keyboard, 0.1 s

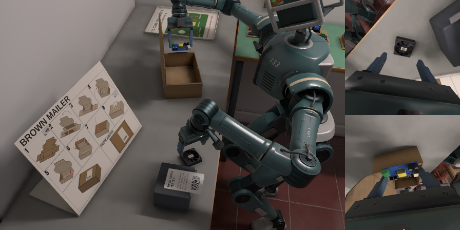R 46 837 1355, 6 83 -56, 100 0 10, 83. L 74 877 781, -14 96 23, -88 -1 -48, 81. Base. Camera 946, 1 69 73, 100 -1 0

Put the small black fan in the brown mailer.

R> f1 s24 x6 L> f12 s1 x5
